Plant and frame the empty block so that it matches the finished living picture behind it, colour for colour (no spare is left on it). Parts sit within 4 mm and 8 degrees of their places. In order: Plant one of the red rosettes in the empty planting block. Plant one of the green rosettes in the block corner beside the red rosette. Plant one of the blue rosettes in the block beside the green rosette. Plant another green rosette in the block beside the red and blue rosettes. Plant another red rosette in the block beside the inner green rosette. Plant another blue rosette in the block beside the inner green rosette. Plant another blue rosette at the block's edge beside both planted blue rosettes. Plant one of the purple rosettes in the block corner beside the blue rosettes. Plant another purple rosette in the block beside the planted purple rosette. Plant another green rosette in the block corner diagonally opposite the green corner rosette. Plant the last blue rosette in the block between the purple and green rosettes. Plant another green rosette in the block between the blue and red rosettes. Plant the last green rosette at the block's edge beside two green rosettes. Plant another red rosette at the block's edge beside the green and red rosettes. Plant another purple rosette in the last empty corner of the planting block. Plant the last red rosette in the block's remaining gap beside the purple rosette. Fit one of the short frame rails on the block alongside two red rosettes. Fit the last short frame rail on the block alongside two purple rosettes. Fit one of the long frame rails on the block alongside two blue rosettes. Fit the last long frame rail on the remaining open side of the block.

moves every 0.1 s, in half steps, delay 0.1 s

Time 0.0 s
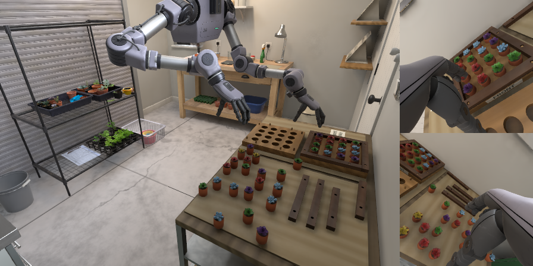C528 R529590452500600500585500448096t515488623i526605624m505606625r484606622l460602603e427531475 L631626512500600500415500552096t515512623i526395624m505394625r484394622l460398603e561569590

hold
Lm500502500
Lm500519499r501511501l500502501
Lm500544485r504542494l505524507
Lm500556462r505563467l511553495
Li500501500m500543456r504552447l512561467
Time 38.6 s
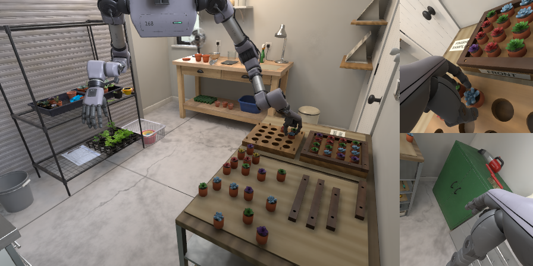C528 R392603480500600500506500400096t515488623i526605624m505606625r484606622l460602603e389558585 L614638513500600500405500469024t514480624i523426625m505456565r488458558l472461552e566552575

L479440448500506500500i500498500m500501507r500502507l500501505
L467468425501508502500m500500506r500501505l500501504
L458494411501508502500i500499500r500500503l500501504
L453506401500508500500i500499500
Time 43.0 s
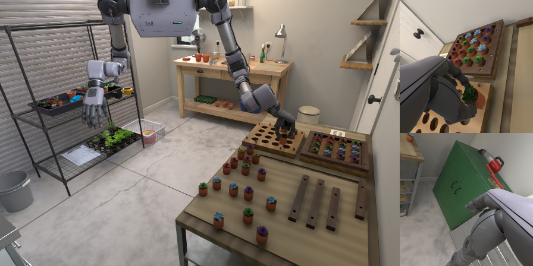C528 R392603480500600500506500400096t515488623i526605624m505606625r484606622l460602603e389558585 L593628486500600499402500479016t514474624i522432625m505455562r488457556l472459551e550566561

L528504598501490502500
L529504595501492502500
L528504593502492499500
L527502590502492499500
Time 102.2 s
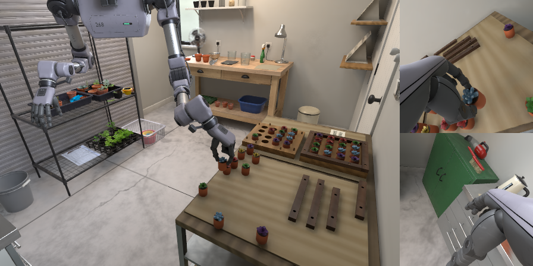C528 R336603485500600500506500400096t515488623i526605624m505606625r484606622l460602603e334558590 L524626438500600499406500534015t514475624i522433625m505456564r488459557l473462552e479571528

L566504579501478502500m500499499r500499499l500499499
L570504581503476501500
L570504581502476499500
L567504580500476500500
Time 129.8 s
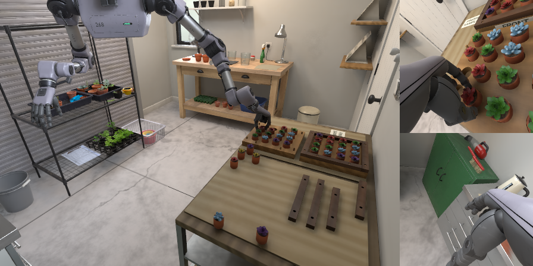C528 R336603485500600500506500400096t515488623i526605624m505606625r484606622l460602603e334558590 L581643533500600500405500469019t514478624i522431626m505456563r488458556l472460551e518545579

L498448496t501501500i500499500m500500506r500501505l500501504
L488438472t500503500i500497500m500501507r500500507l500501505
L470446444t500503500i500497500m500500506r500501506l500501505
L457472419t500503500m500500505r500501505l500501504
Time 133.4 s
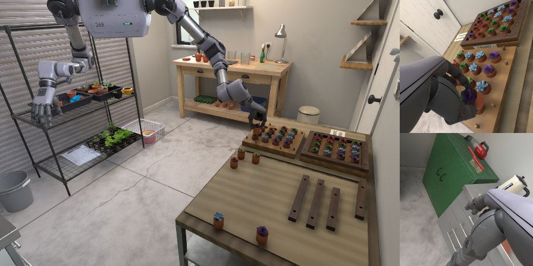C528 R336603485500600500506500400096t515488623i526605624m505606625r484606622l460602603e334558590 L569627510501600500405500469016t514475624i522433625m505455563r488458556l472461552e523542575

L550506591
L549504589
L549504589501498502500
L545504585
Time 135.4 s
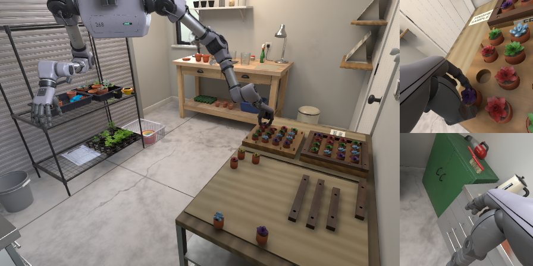C528 R336603485500600500506500400096t515488623i526605624m505606625r484606622l460602603e334558590 L588643544500600500405500468016t515475624i522433625m505455563r488457556l472460551e521541581

L500500500t501491498i499508498
L500502500t501497500i500503500
Lt500501500i500499500
hold
Lt500501500i500499500
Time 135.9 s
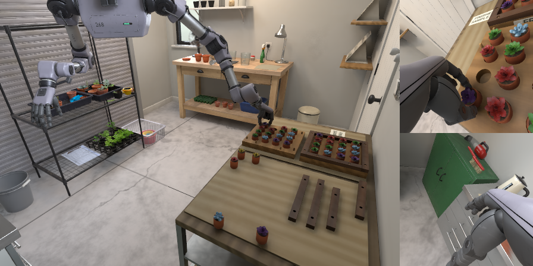C528 R336603485500600500506500400096t515488623i526605624m505606625r484606622l460602603e334558590 L588643544500600500405500468019t514477624i522431626m505455563r488457556l472460551e521541581

Li500499500
L500498500t500503500i500497500
L502476499t501505500i501494500m500501503r500501503l500501502
L501448497t501501500i500499500m500501507r500503506l500501504
L486436476t500503500i500497500m500502507r500503506l500501504
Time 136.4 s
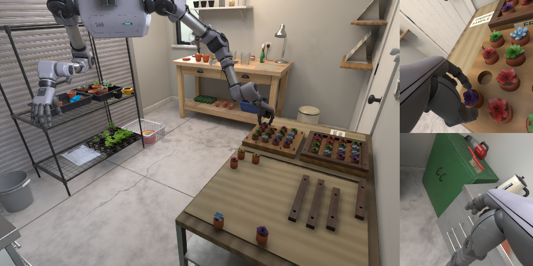C528 R336603485500600500506500400096t515488623i526605624m505606625r484606622l460602603e334558590 L588638544500600500405500468024t515481624i523427626m505456566r488458558l472461553e525534583

L468440449t500503500i500497500m500501507r500502506l500501505
L452466426m500500505r500501505l500501504
L443492412l500501504
L436506404
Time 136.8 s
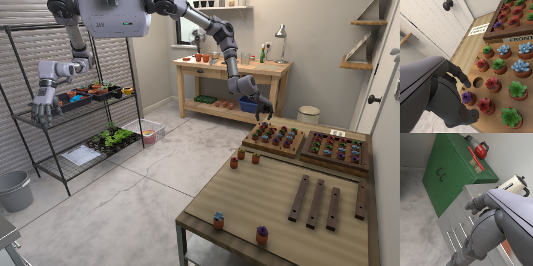C528 R336603485500600500506500400096t515488623i526605624m505606625r484606622l460602603e334558590 L579630530500600500405500468028t515483624i523424626m505457573r489460565l473462558e528530581

L439508405
L443508408500502500500
L439508405
L439508405m500500501
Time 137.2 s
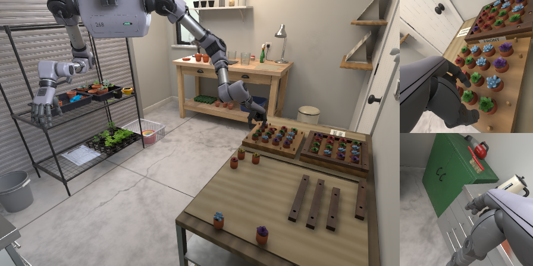C528 R336603485500600500506500400096t515488623i526605624m505606625r484606622l460602603e334558590 L565631509500600500405500469028t515483624i523424626m505457574r489460566l473462559e516550573

L440508407
L441506409
L442506411
L440508407
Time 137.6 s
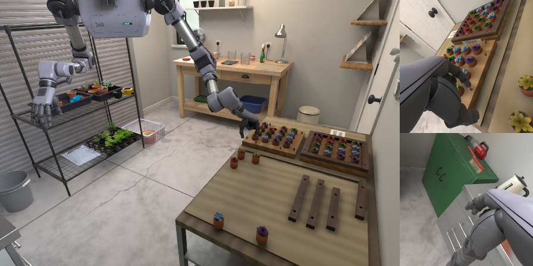C528 R336603485500600500506500400096t515488623i526605624m505606625r484606622l460602603e334558590 L552633489500600500405500469028t515484624i523424626m505457575r489460566l473462559e501565556

L440508407
L440508407
L443506408
L453504425
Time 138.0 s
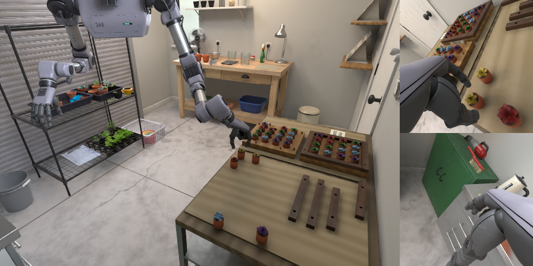C528 R336603485500600500506500400096t515488623i526605624m505606625r484606622l460602603e334558590 L539634468500600500405500469028t515484624i523424626m505457575r489460566l473462559e487570536

L468504449
L480504474
L493502490
L500500500
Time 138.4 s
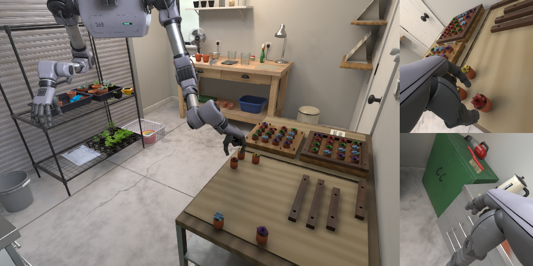C528 R336603485500600500506500400096t515488623i526605624m505606625r484606622l460602603e334558590 L534635461500600500405500469028t515484624i523424626m505457575r489460566l473462559e482570528

hold
L501502502
L503518501
L504538500t500499500i500502500
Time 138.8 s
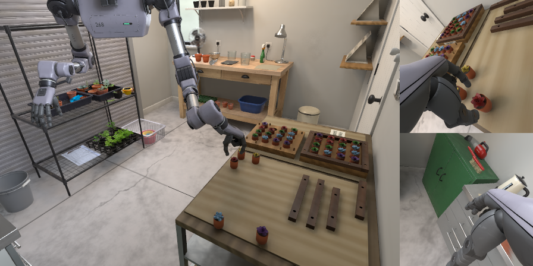C528 R336603485500600500506500400096t515488623i526605624m505606625r484606622l460602603e334558590 L534637461500600500405500469028t515484624i523424626m505457575r489460566l473462559e482570528

L502544499t500495500i499505500
L502542499499500498500t500492500i499508500
L500526500t500489500i499505500
Lt500496500i499505500
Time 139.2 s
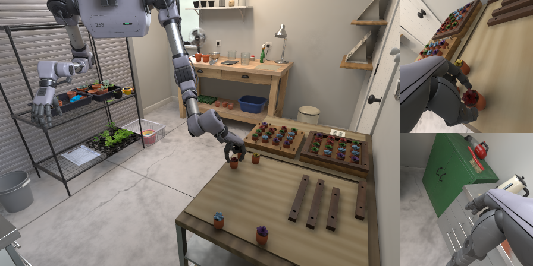C528 R336603485500600500506500400096t515488623i526605624m505606625r484606622l460602603e334558590 L535645461501600500405500469018t515477624i522430626m505457575r489460566l473462559e481570525

Lt501502500
Lt501499499i500506498m500500499
Lt501493498i499509497m500500497r500499498l500500498
Lt500488497i499510497r500500497
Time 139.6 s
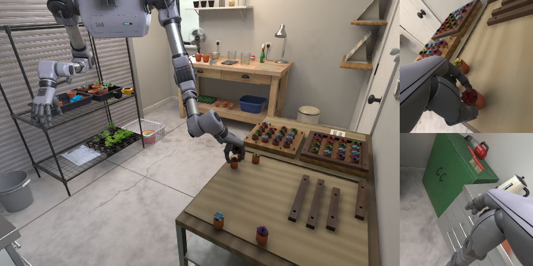C528 R336603485500600500506500400096t515488623i526605624m505606625r484606622l460602603e334558590 L535645461501600500405500469018t515477624i522433625m505457573r489460565l473462559e481570525

L500498500m500500497l500500497
L502478499t501489498m500500497r500500497
L503452501m500500497r500500497l500500498
L508428507m500500497l500500498
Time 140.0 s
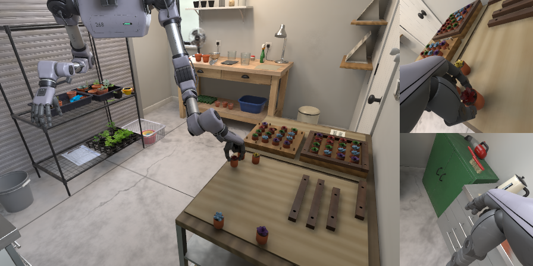C528 R336603485500600500506500400096t515488623i526605624m505606625r484606622l460602603e334558590 L535640461501600500405500469016t514476624i522433625m505456570r489460561l473462556e482570527

L515414517m500500497r500500497l500500498
L536436540
L556470566t503490498m500500497r500499497l500499498
L565492579
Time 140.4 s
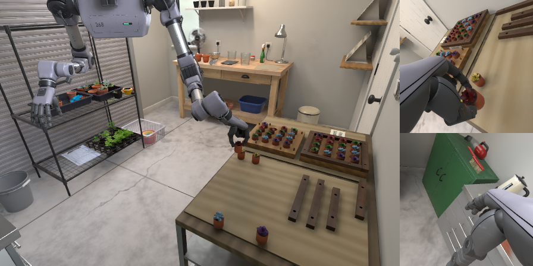C528 R336603485500600500506500400096t515488623i526605624m505606625r484606622l460602603e334558590 L542627469501600500405501469016t514476624i522433625m505456566r489460558l473462554e491569539

L568500582m500500497l500499498
L569504579m500499498r500499499l500499498
L567504580
L568502582
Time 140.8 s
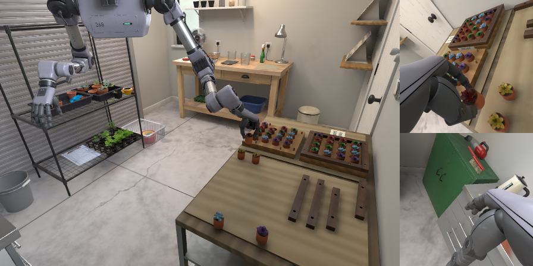C528 R336603485500600500506500400096t515488623i526605624m505606625r484606622l460602603e334558590 L557627487501600500405500469017t515476624i522433625m505456563r488458557l472461551e506562556

L566502579t501490498m500499499r500499499l500499499
L567504580
L568504582501498502500
L566502579
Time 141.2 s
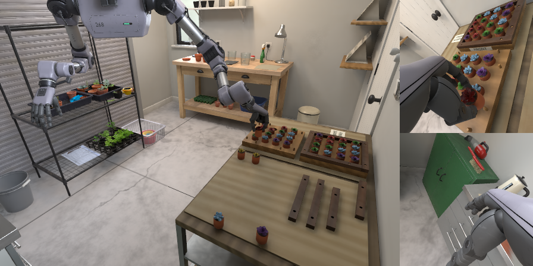C528 R336603485500600500506500400096t515488623i526605624m505606625r484606622l460602603e334558590 L572628505500600500405500468017t514476624i522433625m505455563r488457556l472460550e520548569

L566502579500500500500
L567502580
L568502582
L565502577
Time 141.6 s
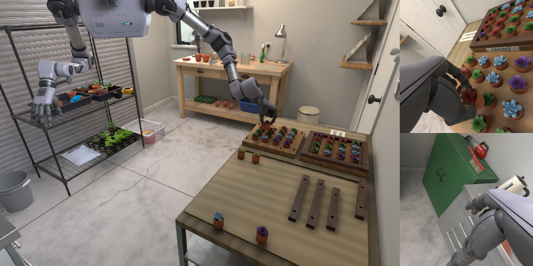C528 R336603485500600500506500400096t515488623i526605624m505606625r484606622l460602603e334558590 L587629523500600500405500469017t514476624i522433625m505455562r488457556l472460550e529535575

L564504578
L553502565
L536500545
L518500522
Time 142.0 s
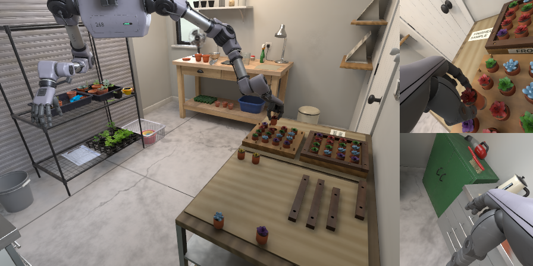C528 R336603485500600500506500400096t515488623i526605624m505606625r484606622l460602603e334558590 L598629537500600500405500469017t514476624i522433625m505455562r488457556l472460550e531529577

L506500508
hold
hold
L501520497
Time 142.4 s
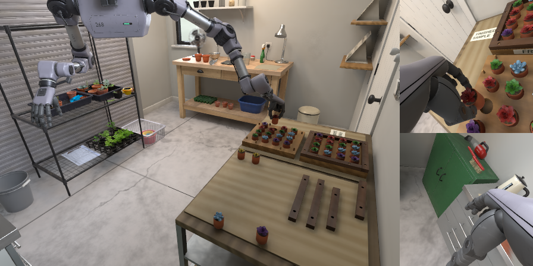C528 R336603485500600500506500400096t515488623i526605624m505606625r484606622l460602603e334558590 L599629538500600500405500469017t514476624i522433625m505455562r488457556l472460550e531529577

L503538496
L499546498
L500544500
L500540500
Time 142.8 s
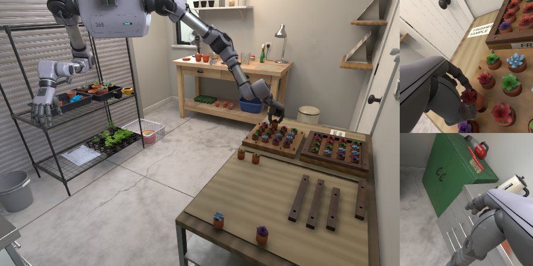C528 R336603485500600500506500400096t515488623i526605624m505606625r484606622l460602603e334558590 L600638538500600500405500468017t514476624i522433625m505455562r488457556l472460550e524541572

L497532499
L500518500
hold
hold
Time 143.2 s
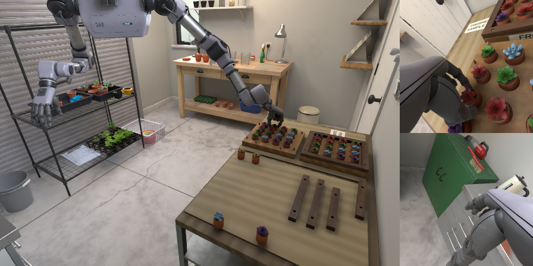C528 R336603485500600500506500400096t515488623i526605624m505606625r484606622l460602603e334558590 L599643537500600500405500468017t514476624i522433625m505455562r488457556l472460550e521546569

hold
L500500500t502493499i499507498
L500502500t501497500i500502500
Lt500501500i500499500
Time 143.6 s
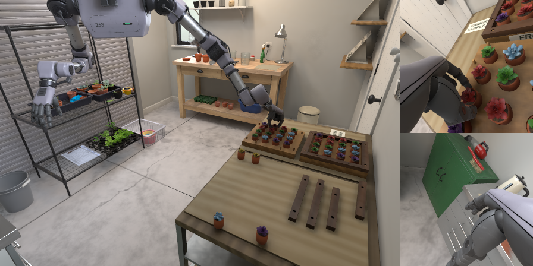C528 R336603485500600500506500400096t515488623i526605624m505606625r484606622l460602603e334558590 L600643537500600500405500468018t514476624i522433625m505455562r488457556l472460550e521547569

hold
Lt500501500i500499500
Lt500501500i500499500
L500498500t500503500i500497500
L500478500t500504500i500496500
L500452500t500503500i500496500m500501502r500501502l500501502
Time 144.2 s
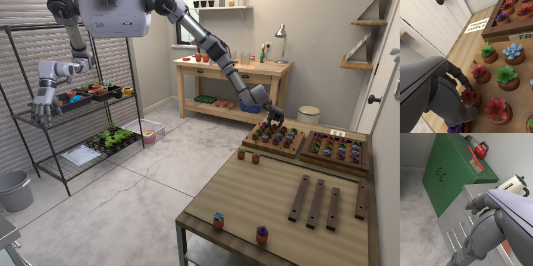C528 R336603485500600500506500400096t515488623i526605624m505606625r484606622l460602603e334558590 L599643537500600500405500468022t514479624i523429625m505455562r488457556l472460550e522545570

L503442501i500497500m500502506r500501505l501502505
L500444500t501501500i500498500m500502507r500503506l501502506
L499464498m500501507r500502506l500502505
L500488500m500500506r500501505l500501504
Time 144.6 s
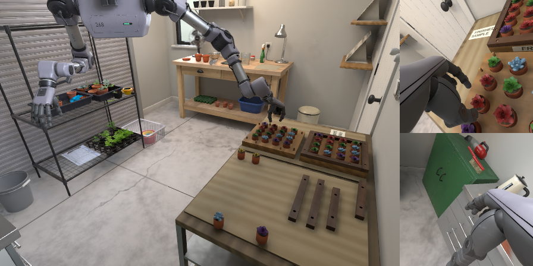C528 R336603485500600500506500400096t515488623i526605624m505606625r484606622l460602603e334558590 L600631538501600500405501469025t514481624i523426625m505457569r489460561l473462556e530531576

Lr500500504l500500503
L500500500l500500502
Lm500500501
Lt500503501i500496501m500500503
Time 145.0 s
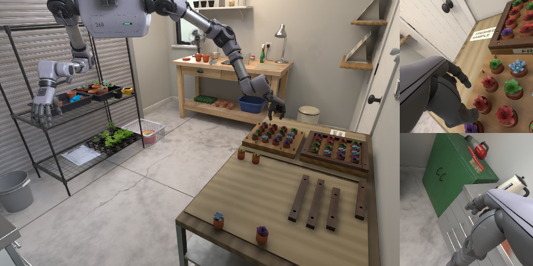C528 R336603485500600500506500400096t515488623i526605624m505606625r484606622l460602603e334558590 L600630537500600500405500468025t515482624i523425625m505457573r489460565l473462559e530531576

Lt500511502i501487502m500498518
Lt500521501i502480501m500479540
Lt500525499i502475498m500456547
Lt500520498i502484498m500445534
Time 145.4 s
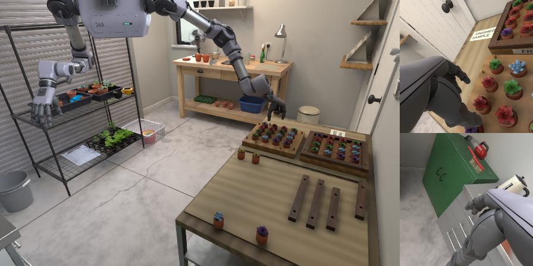C528 R336603485500600500506500400096t515488623i526605624m505606625r484606622l460602603e334558590 L600630537500600500405500468063t515501626i525405627m505440613r489460566l473463559e530531576

Li501490498m500455512
Lt500504499i500496499m500475501
hold
Lt500496501i500502500m500500499
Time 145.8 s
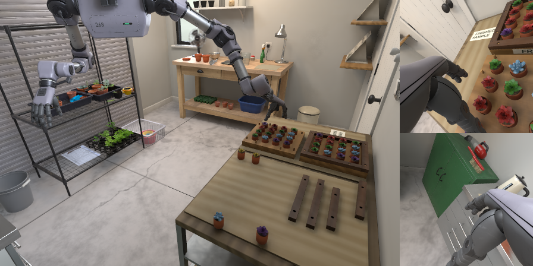C528 R336603485500600500506500400096t515488623i526605624m505606625r484606622l460602603e334558590 L600630537500600500405500468096t515512623i526395625m505395626r489460566l473463559e530531576

L494500487500506500500t500493501i499506501m500506500
L487502471499512498500t500490501i499508501m500509500
L481506449499520498500t500490500i499509500m500510500
L476506434501528497500t500489500i499510500m500511500
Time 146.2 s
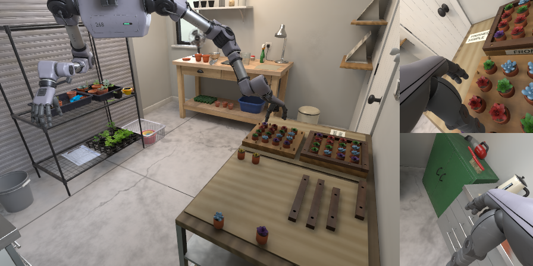C528 R336603485500600500506500400096t515488623i526605624m505606625r484606622l460602603e334558590 L597631531501600500403501477083t515501624i525404626m505403625r489460566l473463559e529533576

L473506424500532496500t500489500i499511500m500511500
L469508421500532496500t500489500i499511500m500511500
L470508423500532496500t500489500i499511500m500511500
L472506422498532496500t500489500i499511500m500512500
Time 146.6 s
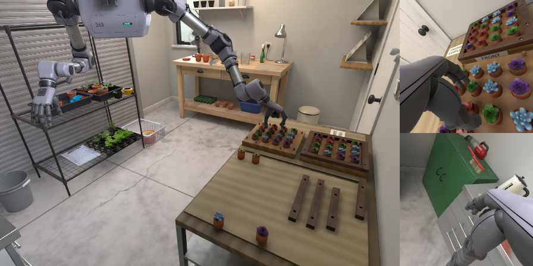C528 R336603485500600500506500400096t515488623i526605624m505606625r484606622l460602603e334558590 L591632514504600500400504502056t515488624i524418626m505417625r489460566l473463559e525541572

L471506425498532496500t500495500i499507500m500508500
L472508427501532497500t500497500i500502500m500502500
L478506437499526498500t500501500i500502500m500501500
L485504456499518498500t500498500i500504500m500503500
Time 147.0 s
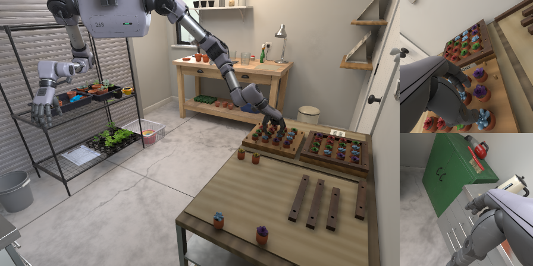C528 R336603485500600500506500400096t515488623i526605624m505606625r484606622l460602603e334558590 L585634498506600499403506524044t515482624i523424626m505424625r489460566l473463559e520548567

L491502478499510498500t500499500i500502500m500501500
Lt500494499i500503499m500503499r500500499l500500499
L500500500t500498500i500501500m500502500r500500501l500500501
Li500502500m500501500l500500501
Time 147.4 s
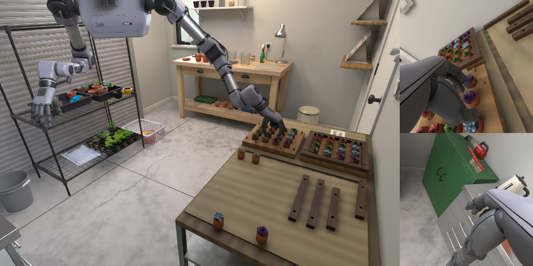C528 R336603485500600500506500400096t515488623i526605624m505606625r484606622l460602603e334558590 L584634495507600498404507528037t515479624i523428625m505427625r489460566l473463559e519550566

Li500499500r500500501l500500501
B503503498
Lt500499500i500499500m500501500 B509510493
B518519487
Li500501500 B526527481
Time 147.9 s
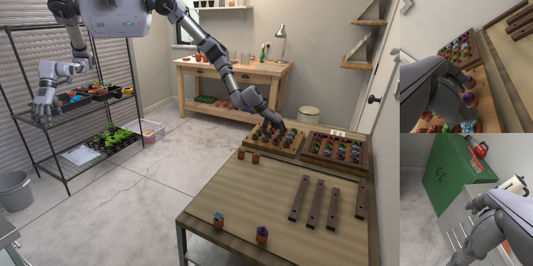C528 R337603484500600500504500400096t515488623i526605624m505606625r484606622l460602603e339558588 L586634491506600498405507530037t515480624i523427625m505427625r489460566l473463560e524550560

L503498496 B533533476
B538538472
B542542470
B544544468
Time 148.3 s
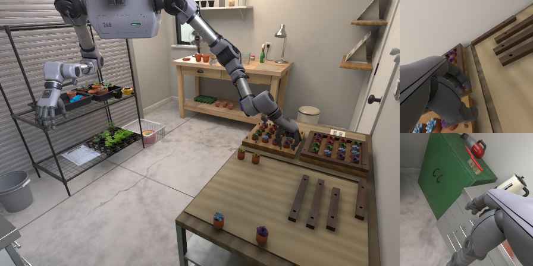C528 R348603475500600500496500400096t515488623i526605624m505606625r484606622l460602603e359558577 L596634462506600497407507537036t515479624i523428625m505428625r489460566l473463560e541550534

B544545468
B544545467
B540541470
B537537473
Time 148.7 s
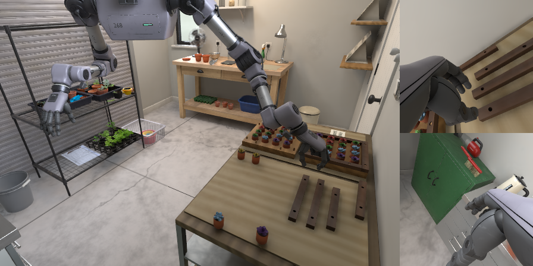C528 R361603462500600500487500401096t515488623i526605624m505606625r484606622l460602603e382558564 L607634425506600497411507546036t515479624i523428625m505428625r489460566l473463560e558550503

B531531477
B524524482
B515516489
B507508495
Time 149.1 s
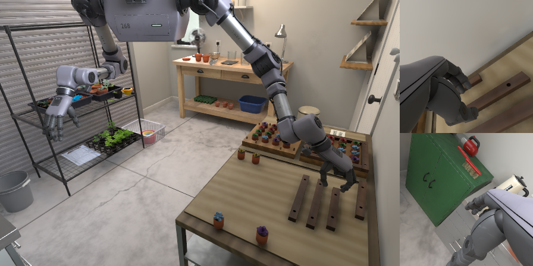C528 R369603452500600500480500402096t515488623i526605624m505606625r484606622l460602603e394558554 L612634399506600496415507551036t515479624i523428625m505428625r489460566l473463560e567550483

hold
hold
hold
hold
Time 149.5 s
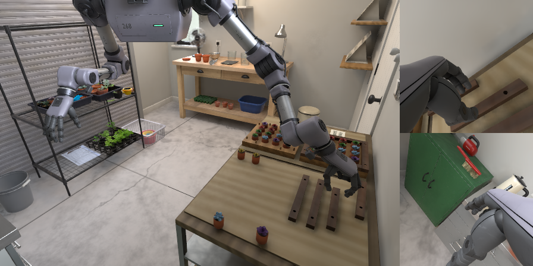C528 R369603452500600500480500402096t515488623i526605624m505606625r484606622l460602603e394558554 L612634398506600496415507552036t515479624i523428625m505428625r489460566l473463560e567550483

hold
L501520499
L501540499
L499552499
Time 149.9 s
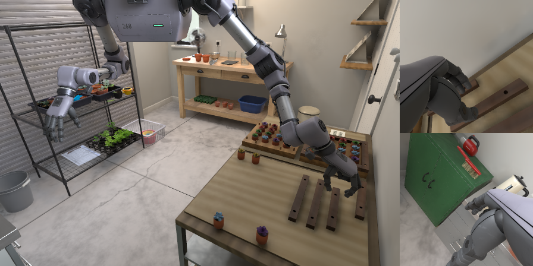C528 R369603452500600500480500402096t515488623i526605624m505606625r484606622l460602603e395558554 L612637398506600496415507552036t515479624i523428625m505428625r489460566l473463560e564553481

L501552499t500498500i500501500m500501500
L501548499t500495500i500505500m500505500
L501540499t500492500i499508500m500508500
L500524500t500489500i499510500m500510500
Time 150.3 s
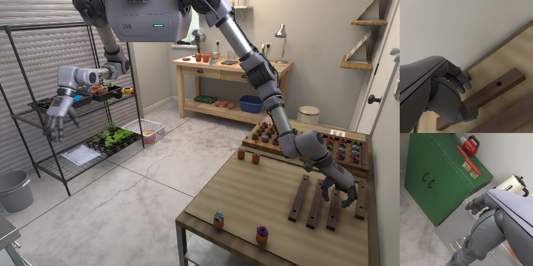C528 R369603452500600500480500402096t515488623i526605624m505606625r484606622l460602603e395558554 L612648398505600496415507552030t515476624i523430625m505431625r489460566l473463560e556559473

L499506499500502500500t500496499i500501499m500502499l500500499
L500500500t501488497i500505499m500505498r500500498l500500498
Lt502477492i499509497m500509496r500500497l500500497
Lt503474490i499513496m500513495
